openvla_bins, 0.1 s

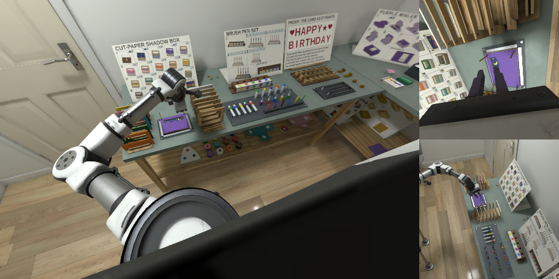R -138 -156 737, -8 19 98, 27 95 -16, 22. Base. Camera 643, 0 -57 -82

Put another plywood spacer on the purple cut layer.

144 132 118 151 123 134 51 128 128 128
